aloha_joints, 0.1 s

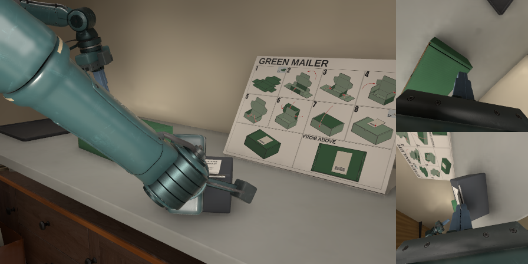R joints 51 104 -93 103 23 40 -42, 387 -442 945, 76 57 -31, -25 -19 -95, 0. L joints 108 26 -108 85 96 -72 -10, 564 109 1023, 26 -3 -96, 89 39 23, 0. Torso joints 397. Base. Camera -48 -865 1159, 70 67 -23, 69 -72 0
[1.892, 0.457, -1.881, 1.482, 1.668, -1.265, -0.171, 0.00, 0.896, 1.819, -1.615, 1.793, 0.401, 0.707, -0.740, 0.00, 0.397, 0.000, 0.000, 0.000]

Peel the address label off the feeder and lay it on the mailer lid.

[1.888, 0.455, -1.882, 1.480, 1.666, -1.262, -0.171, 0.00, 0.779, 1.813, -1.532, 1.788, 0.440, 0.706, -0.769, 0.00, 0.399, 0.000, 0.000, 0.000]
